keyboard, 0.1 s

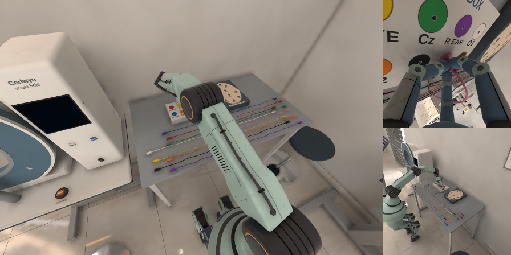R 22 567 617, 63 76 14, 73 -65 20, 3, tips 0 -4 144, 11 6 146, -11 6 146. Base. Head -22 52. Camera 629, 0 79 62, 100 0 0

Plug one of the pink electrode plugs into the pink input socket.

> f1
